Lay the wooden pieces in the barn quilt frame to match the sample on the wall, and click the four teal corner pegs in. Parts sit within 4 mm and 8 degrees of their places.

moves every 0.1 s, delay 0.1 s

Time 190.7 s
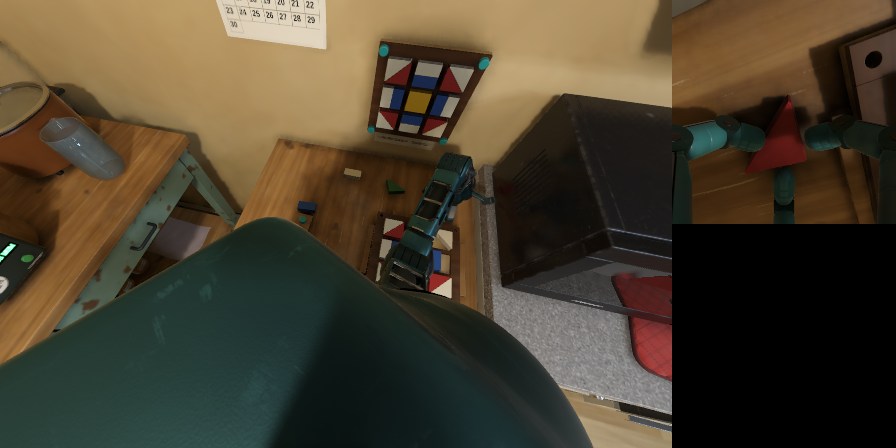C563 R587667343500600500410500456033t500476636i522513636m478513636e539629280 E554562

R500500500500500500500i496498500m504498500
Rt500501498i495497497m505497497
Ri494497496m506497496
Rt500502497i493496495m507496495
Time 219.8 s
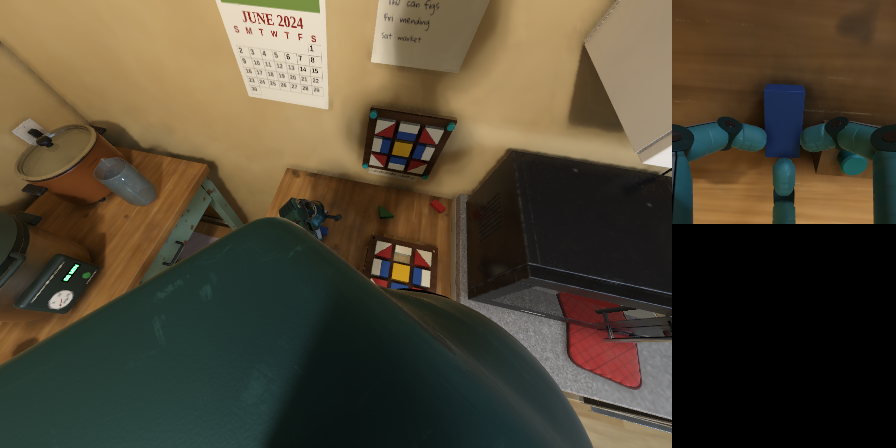C563 R481707344500600500437500422027t500475638i521512638m486508634e497639269 E554562

R531477488500499500500t500505497i493496496m500500499
R544482483t500507496i491494495m503498498
R553488480t500509495i489493493m505497497
R557492479t500510494i487492491m506497496
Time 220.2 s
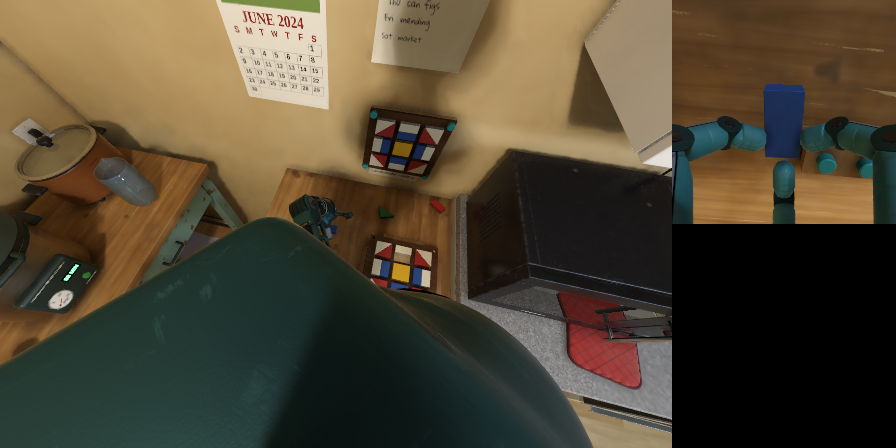C563 R495698339499600501438500421027t500475637i521512638m486508634e505644260 E554562

R558495478
R558497478500501499500i488492492m501499499
R558499479500502499500t500509495i489493493m499500501
R558501479499503499500t500508495i489493493m498501502
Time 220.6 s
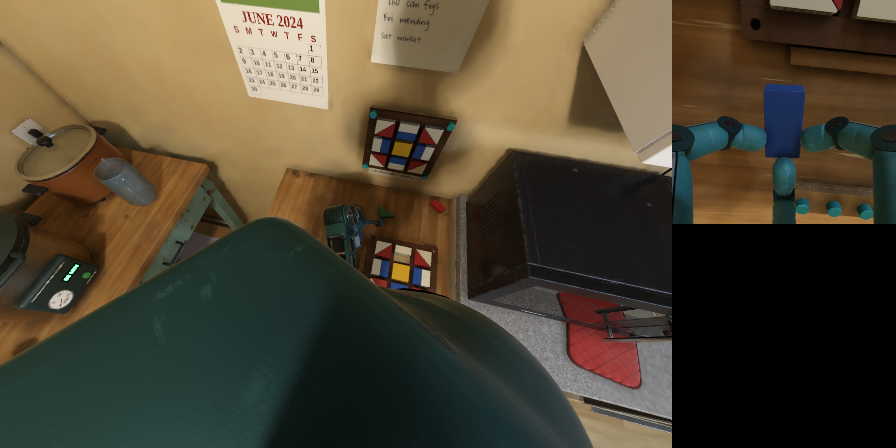C563 R520696330499600501438500422023t500475637i521512638m490506630e512647249 E554562

R558503478499504500500i490493493
R557504479500504500500t500507496i491494494m498501501
R553505480500504499500i491494494m498501501
R547506482500503499500i491494494
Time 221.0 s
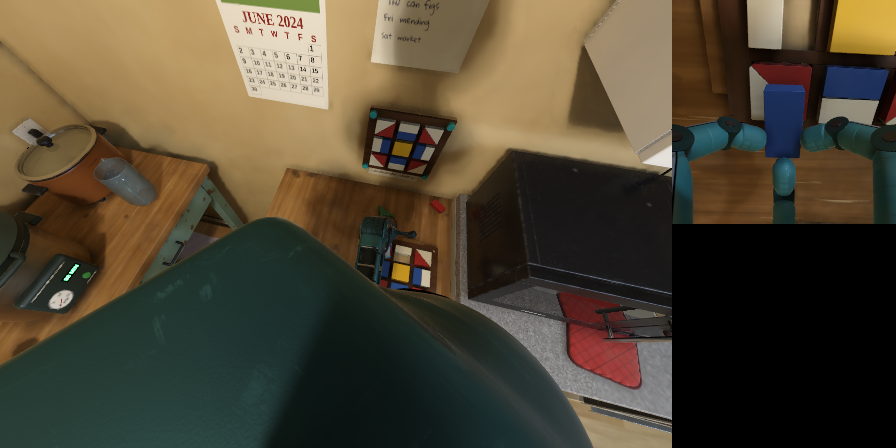C563 R546697320499600500433499426025t500475637i521512638m488507632e515648244 E554562

R536508486500502499500i491494494
R524509491500502499500i491494494
R512506496
Ri490493494m501500500
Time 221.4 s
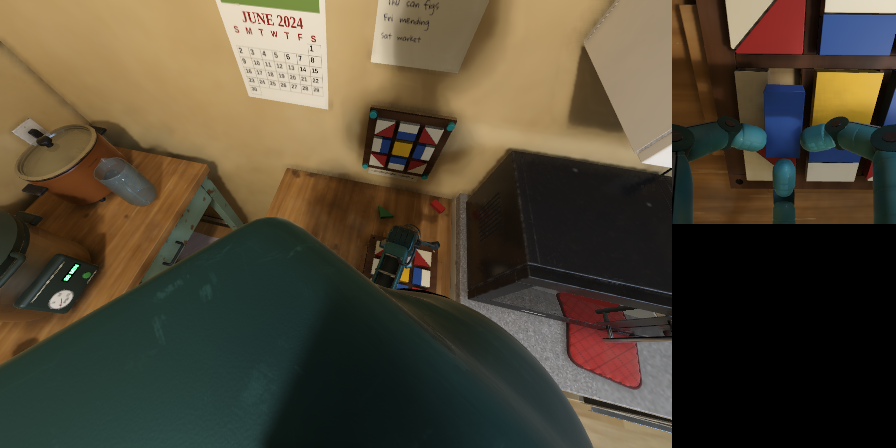C563 R557700316499600500431500427026t500475637i521512638m487507633e516648244 E554562

hold
hold
R500502498501499503500i491493494
R500505498502497506500
